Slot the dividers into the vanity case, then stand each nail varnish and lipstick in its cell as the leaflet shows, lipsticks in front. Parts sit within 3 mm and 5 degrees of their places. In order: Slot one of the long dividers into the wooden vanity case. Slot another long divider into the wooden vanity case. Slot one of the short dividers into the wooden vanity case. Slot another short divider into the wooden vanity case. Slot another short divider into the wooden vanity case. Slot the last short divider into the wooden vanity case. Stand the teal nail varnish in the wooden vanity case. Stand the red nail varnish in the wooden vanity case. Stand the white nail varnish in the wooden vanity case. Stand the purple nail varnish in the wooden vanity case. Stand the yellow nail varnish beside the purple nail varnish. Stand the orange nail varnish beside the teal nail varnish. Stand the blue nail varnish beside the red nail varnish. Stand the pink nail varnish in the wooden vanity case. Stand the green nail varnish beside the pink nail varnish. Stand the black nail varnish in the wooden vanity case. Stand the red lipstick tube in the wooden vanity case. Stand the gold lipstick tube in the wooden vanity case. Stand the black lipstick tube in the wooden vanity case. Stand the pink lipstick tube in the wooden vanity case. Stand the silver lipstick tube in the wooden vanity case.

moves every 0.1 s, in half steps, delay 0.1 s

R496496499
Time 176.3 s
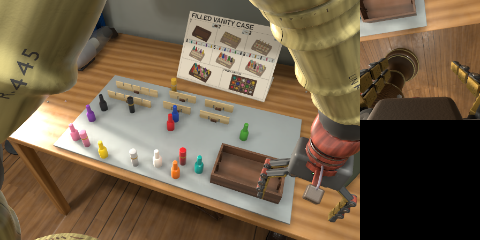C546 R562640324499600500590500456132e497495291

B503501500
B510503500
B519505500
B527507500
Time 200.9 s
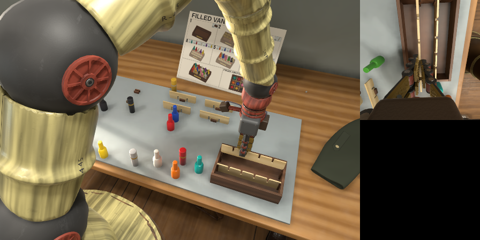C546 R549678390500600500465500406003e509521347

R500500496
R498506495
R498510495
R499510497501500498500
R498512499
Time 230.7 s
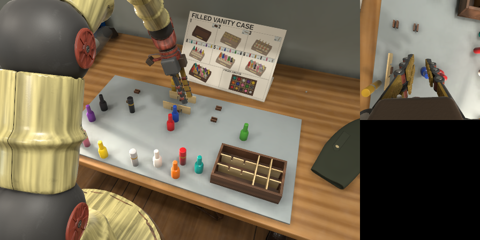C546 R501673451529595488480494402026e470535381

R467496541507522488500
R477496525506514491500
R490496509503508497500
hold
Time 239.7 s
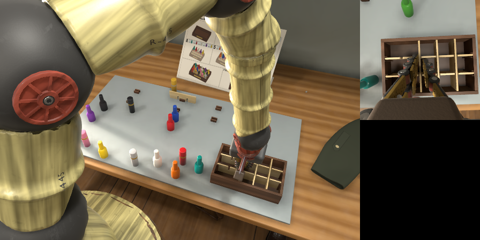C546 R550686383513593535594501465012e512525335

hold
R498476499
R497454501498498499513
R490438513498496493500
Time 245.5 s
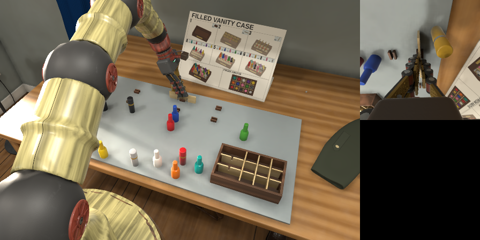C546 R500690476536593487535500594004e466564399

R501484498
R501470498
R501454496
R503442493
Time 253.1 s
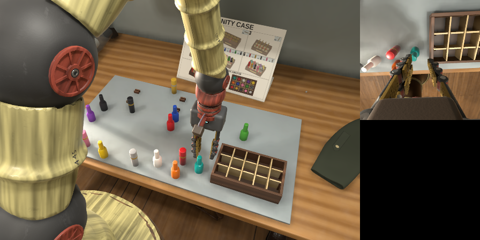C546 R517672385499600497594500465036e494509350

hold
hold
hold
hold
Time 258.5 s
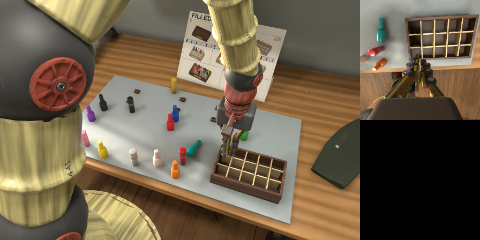C546 R534662378500600500593500464006e498503339

R493498502502500501540
R501498498502500501540
R501498498499500502537
hold
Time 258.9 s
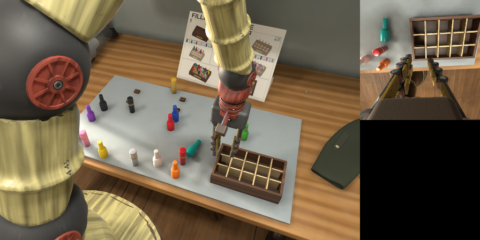C546 R532662379500600500594500465041e497502339

R499496497500500500500
R499496497
hold
hold
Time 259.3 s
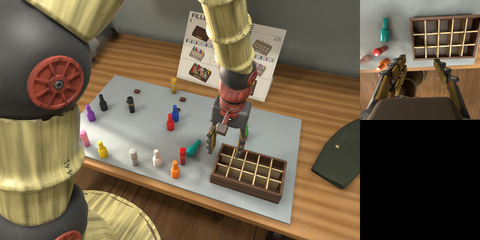C546 R532662379500600500594500465064e497502339

R497500503502492501463
R495502507503484503500
R492504510503474503500
R493506512502466505500
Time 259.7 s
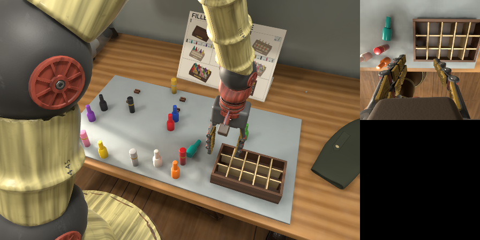C546 R531663380498600501596502472063e497503340

R490508513504462506500
R490508515504462506500
R490508515504462506500
R490506515504462506500
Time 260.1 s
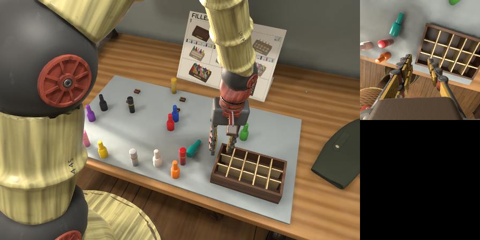C546 R530665384494600502600506500032e499505342

R492506516504462506500
R490508515504462506500
R490508515504462506500
R492506516504462506500
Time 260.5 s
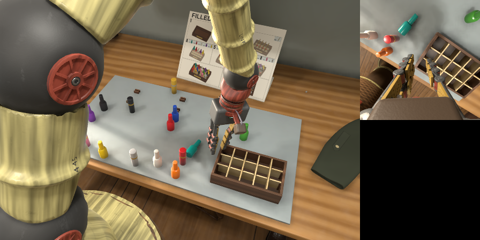C546 R528667388489599502595510528028e500508345

R490506515504462506500
R490508515504462506500
R490508515504460506500
R492508516506462507500
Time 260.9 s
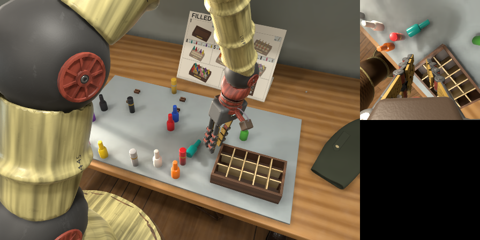C546 R526669391484599501583513554028e502511348

R490508513504462506500
R492506514505462504500
R490506513504462506500
R490508515504462506500
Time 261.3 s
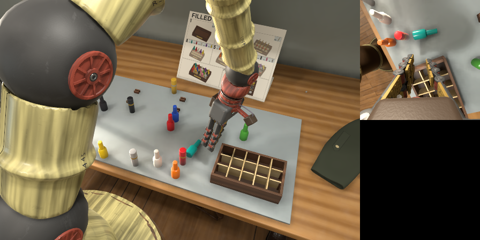C546 R524672395480598498563514576028e503515351

R490508515504462506500
R492508516504462506500
R492506514504462506500
R492506516504462506500
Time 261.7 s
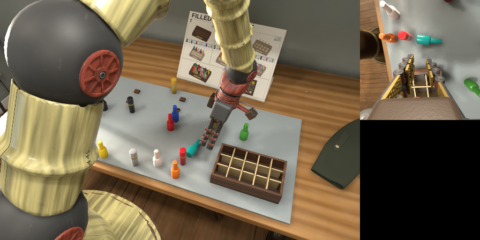C546 R522674399476597494538515591028e504519355

R490508513504462506500
R490508515504462506500
R490508513504462506500
R492506514504462506500
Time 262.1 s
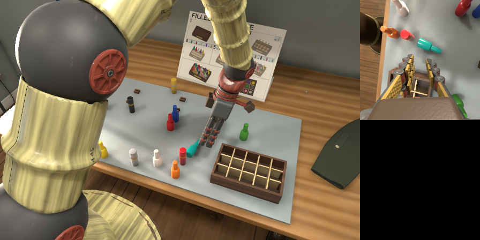C546 R520676402474596490510513599028e504523359

R492506514504462506500
R490508515504462506500
R490508515504462506500
R490508513504462506500
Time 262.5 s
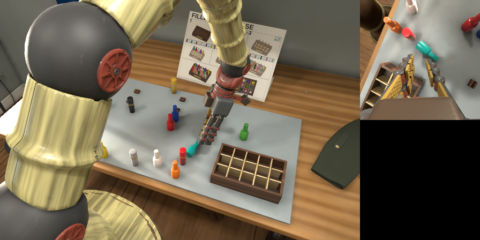C546 R519678406473595485481510598027e503527364

R492506514507462505500
R492508514504462506500
R492508514504462506500
R492508516504462506500
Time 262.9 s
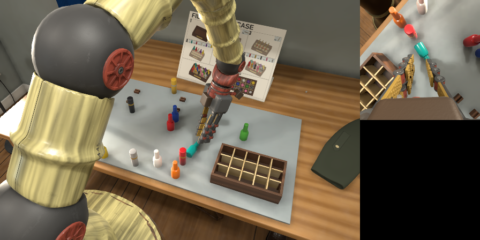C546 R517680409474594480454506589028e502531368

R492506514504462506500
R492504514504464506500
R494504510505472504500
R496502505503480503500
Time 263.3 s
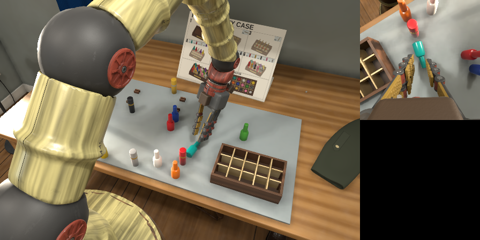C546 R515683413476594476432501573028e500535372

R498500499
R501498498500498500500
hold
hold
R498512499506500496500
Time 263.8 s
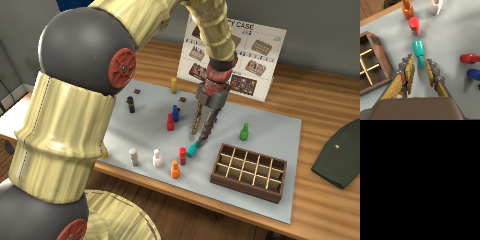C546 R515683413477594475427500568028e500536373

R497526501510502491500
R496530500510502491500
R497526501507502494500
R498522499503500497500
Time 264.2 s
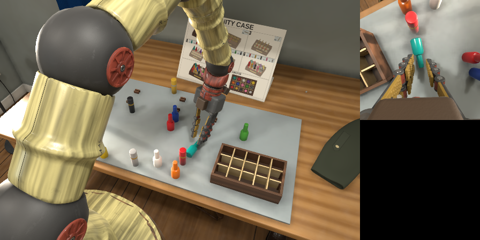C546 R515687414480596479428500569027e499536373

R501516498
R501514498
R501514498
R499514497
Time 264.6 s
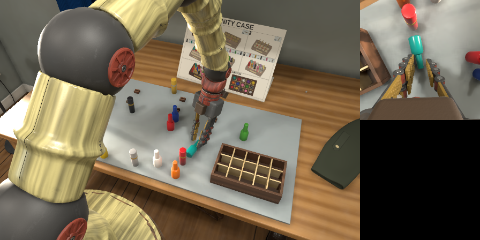C546 R515693414482596481428500569028e499539374

R499514497
hold
hold
R499498497501500498473
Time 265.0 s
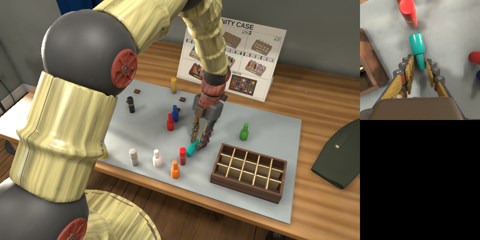C546 R515695414482596481428500569027e499541375

hold
hold
hold
hold
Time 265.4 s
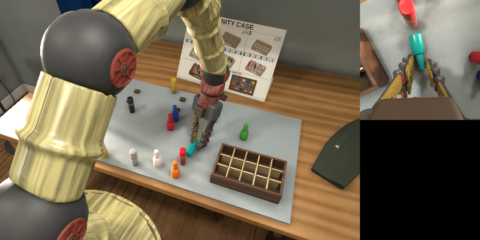C546 R514696414483597481428501569027e499541375

hold
hold
hold
hold
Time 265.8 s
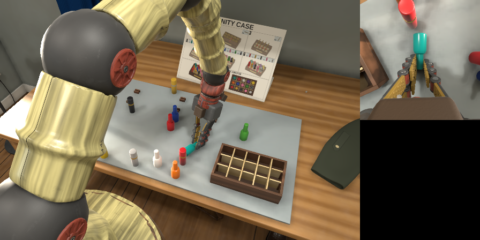C546 R514696414483597481428501569015e499541375

hold
hold
hold
R503496497
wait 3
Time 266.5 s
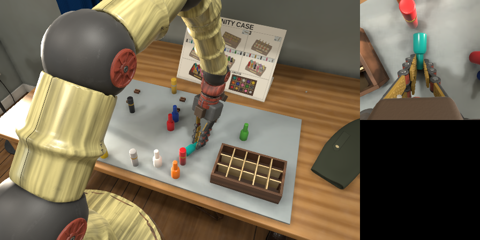C546 R515696414483597481428501569015e499541375

R501484498
R501468498
R501454498
R499446497499500502500
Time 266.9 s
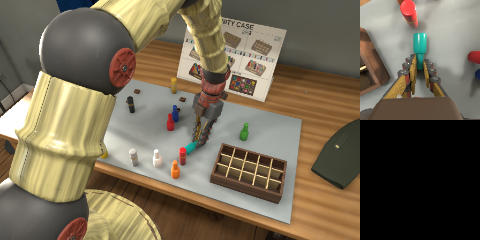C546 R515693414483597481428501569015e499539374

R501424498
R501406498
R494398498501502498500
R486406497500504496500
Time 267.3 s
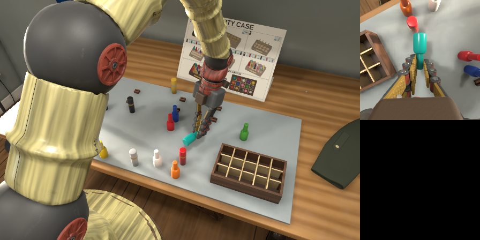C546 R515678414483597481428500569015e496528369

R488438497503508486500
R492472499506512474500
R493492497508516469500
R490490498509518467500
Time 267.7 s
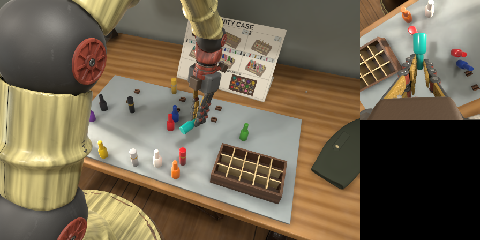C546 R513665414492599485432506573015e489517363

R491490496511518468500
R491492496511516468500
R489494496508516469500
R486494497508516469500
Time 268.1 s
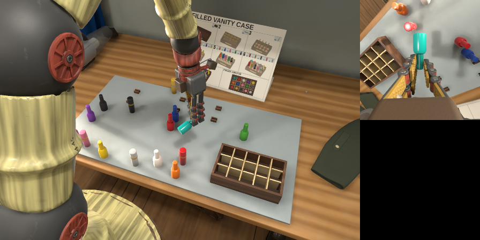C546 R511664414514599492445515582015e479512360

R488494497511516468500e458506509
R486496497511518468500
R487496495509518467500
R487496495509518467500
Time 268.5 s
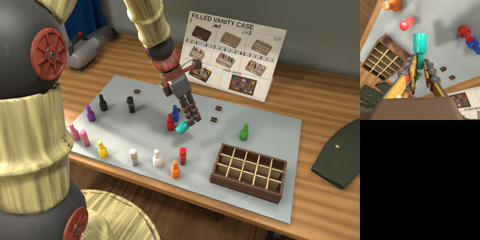C546 R508664413536593495459520589015e470512360

R487496495509516467500
R489496496511516468500
R489496496511516468500
R486494497511518468500
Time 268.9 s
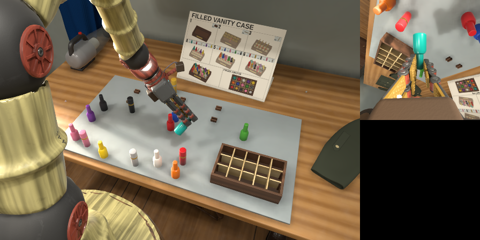C546 R505663413557582495476522595015e461517362

R486496497509518467500
R487496495509516467500
R487496495511516468500
R488496493511516468500
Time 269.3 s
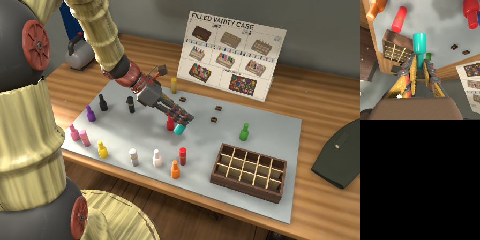C546 R502663413574566492493519598015e452525367

R490496494509516467500
R490498494509518467500
R490500494511518468500
R491502494510516470500
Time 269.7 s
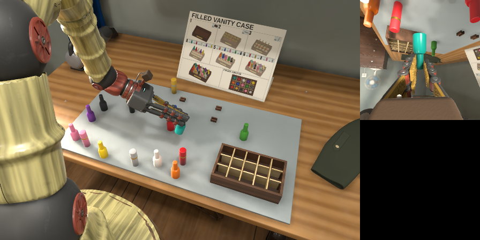C546 R500663412587548486510512599015e445536374

R492504493508516469500
R490512494507514471500
R490546494505508483500
R491578494
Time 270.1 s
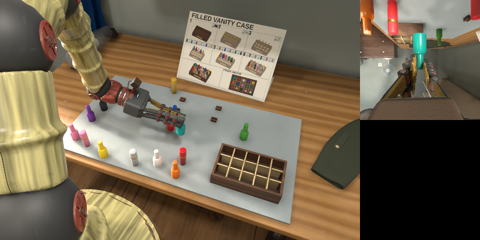C546 R497664412593528478523502597015e440551381

R498574495
R501550498
R501522498
R501504496502500501500
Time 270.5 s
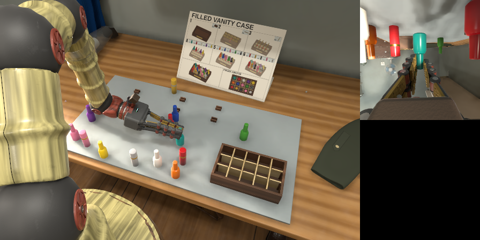C546 R496679412594525477524501597015e438565385

hold
hold
R499506497497500501500
R499514497
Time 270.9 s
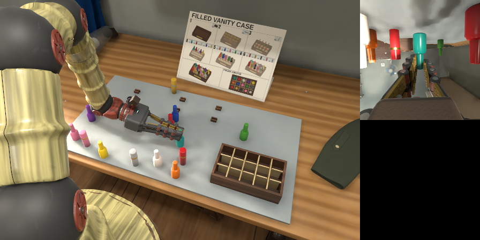C546 R496680411594526477524500597015e438566385

R501516498497500503500
R501514498497500503500
R501510496
R500504496
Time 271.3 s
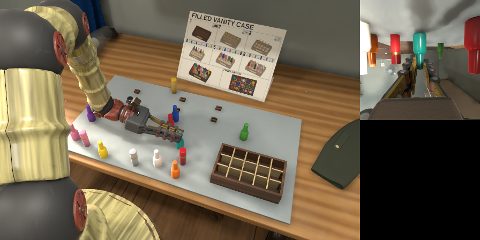C546 R496684412593527476524503597015e438569386

R501500498
R501502498500500500517
hold
hold
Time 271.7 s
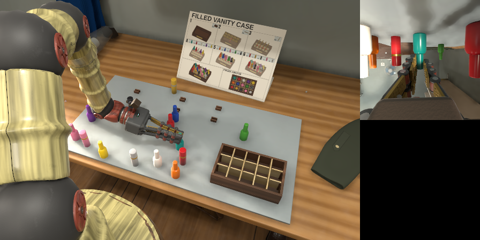C546 R496684411593526476524503597015e438570386

hold
hold
hold
hold
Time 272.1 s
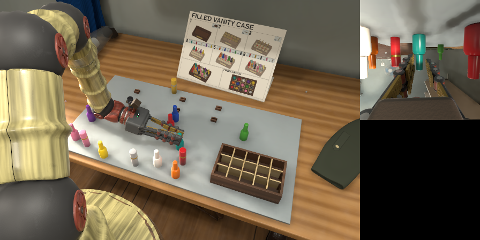C546 R496685412593526476524504597031e438571387

hold
hold
hold
R489490500
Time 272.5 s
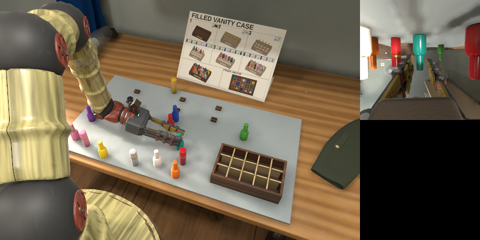C546 R496685411593526476524503597032e438571386

R475482503
R467476506
R470472505
R479460505
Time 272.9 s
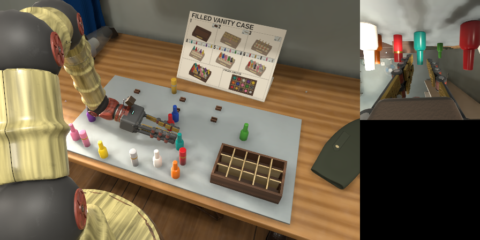C546 R491682413594526476524503597032e435569386

R488448502501500503504
R499456497503500514500
R509472495505500526500
R513486494508500533500
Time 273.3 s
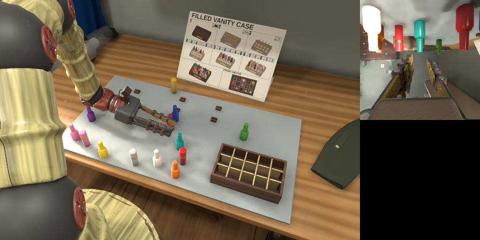C546 R489674413592533477523503597033e434559383

R510492495509500536500
R510494497509500538500
R510494497509500538500
R512494496509500538500
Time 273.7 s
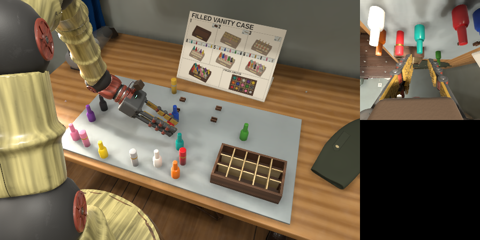C546 R491673413580557480522503598036e441543377

R513496494509500538500
R513496494509500538500
R513494494509498536500
R512494496509498536500
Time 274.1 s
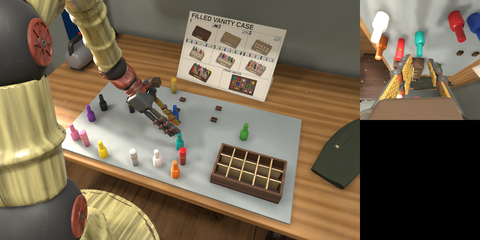C546 R493673412561578485521503598036e451530370

R510494495509500538500
R513494494508500540500
R513494494509500538500
R513494494507500537500
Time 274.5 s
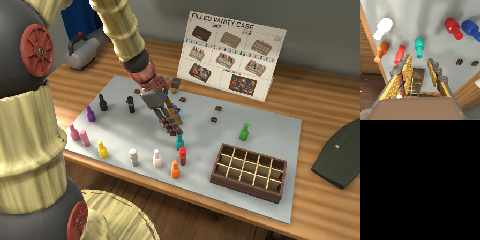C546 R496672411538592491519502598036e462520363

R511494494507500537500
R513494494509498538500
R513496494508498535500
R510496495507500526500
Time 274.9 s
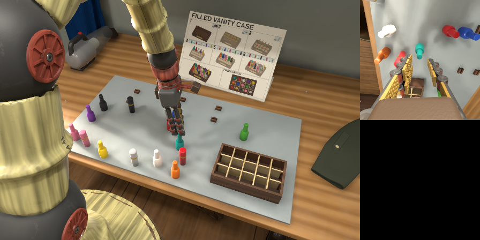C546 R498671411512599497518501598036e473514359

R506496496505500519500
hold
hold
hold
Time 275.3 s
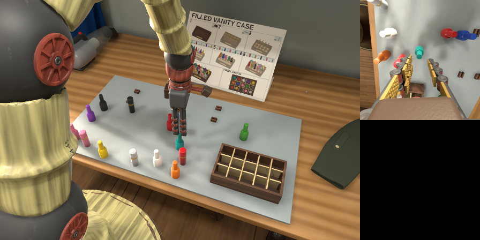C546 R499671411500600500518500598036e479513358

hold
R497506497499508502500
R494514498499518502500
R493524497500524500500
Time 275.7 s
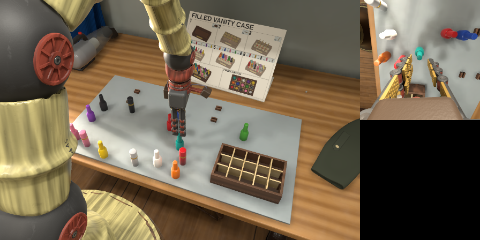C546 R499672411500600499522501598036e479514358

R493530497503524499500
R494536498502514501500
R499538497500504500464
R503530497
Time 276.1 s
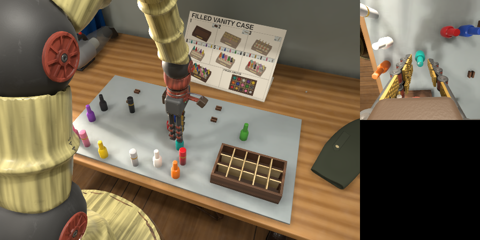C546 R497680411500600500535500594036e480518362

R501516496
R501504496
hold
R501496498
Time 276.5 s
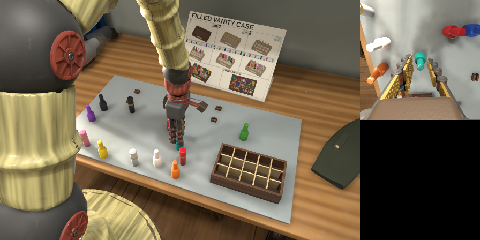C546 R497684411500600500535500594031e481522364

hold
hold
hold
R501478498
